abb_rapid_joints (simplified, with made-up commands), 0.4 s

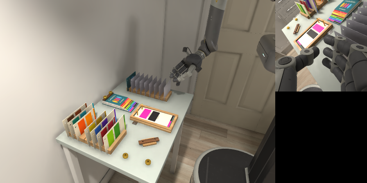R joints 39 57 4 125 69 65 -82, 492 -11 140, 46 73 -51, 62 -68 -40, 7, tips 0 -16 175, 30 14 178, 0 15 178, -30 14 178. Torso joints 893. Base. Camera 369 869 599, 32 -79 -53, -93 -37 -1
MoveAbsJ [38.9,57.2,4.0,125.1,69.1,65.2,-82.0], v10, fine, tool0;
g_MoveTo 7.1;
Set_thumb [0.0,-15.9,175.4];
Set_index [30.3,14.0,178.4];
Set_middle [0.0,14.5,178.2];
Set_ring [-30.3,14.1,178.2];
Set_torso [893.3];
Set_base [0.0,0.0,0.0];

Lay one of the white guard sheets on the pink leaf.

MoveAbsJ [38.6,52.8,2.9,119.9,59.8,61.8,-90.0], v150, fine, tool0;
Set_thumb [0.0,-15.5,175.0];
Set_index [30.3,13.9,178.5];
Set_middle [0.0,14.4,178.2];
Set_ring [-30.3,14.4,178.3];
